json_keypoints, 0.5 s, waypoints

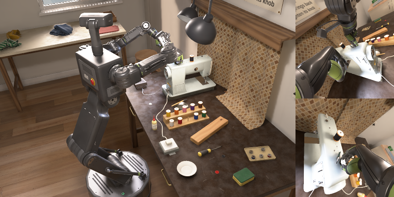R 581 -87 299, 1 0 -100, 51 -86 1, 6, tips 14 36 124, 25 59 125, 6 55 124, -10 43 56, -22 42 51. L 602 73 341, 8 -30 -95, -30 90 -31, 0, tips 21 -44 81, 18 -46 124, 6 -43 74, -10 -40 66, -22 -38 60. Base. Camera -643 -1346 1214, 49 66 -57, 77 -63 -6
{"right": {"points": [580.4, -87.3, 418.7, 574.7, -76.4, 298.6, 587.9, -98.5, 298.8], "thumb": [14.0, 36.1, 123.9], "index": [24.7, 58.9, 125.5], "middle": [6.3, 54.8, 124.0], "ring": [-10.1, 43.2, 55.9], "little": [-21.8, 41.9, 51.1]}, "left": {"points": [592.7, 108.9, 454.9, 599.2, 81.5, 337.9, 605.2, 63.5, 344.1], "thumb": [21.2, -43.9, 80.5], "index": [17.8, -46.4, 124.1], "middle": [6.1, -43.4, 74.0], "ring": [-10.1, -40.4, 65.9], "little": [-22.3, -38.4, 60.1]}, "base": [0.0, 0.0, 0.000]}

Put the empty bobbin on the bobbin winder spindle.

{"right": {"points": [581.3, -87.4, 418.7, 572.4, -72.5, 298.7, 590.3, -102.4, 298.7], "thumb": [13.8, 30.9, 124.2], "index": [24.7, 64.3, 125.9], "middle": [6.3, 60.0, 124.2], "ring": [-10.2, 43.5, 55.7], "little": [-21.5, 41.9, 51.1]}, "left": {"points": [593.0, 108.5, 454.4, 599.8, 80.8, 337.4, 606.0, 62.8, 343.7], "thumb": [22.1, -44.6, 81.2], "index": [17.6, -47.5, 124.2], "middle": [6.2, -43.9, 74.2], "ring": [-10.1, -40.4, 65.8], "little": [-22.3, -38.4, 60.0]}, "base": [0.0, -0.1, 0.000]}
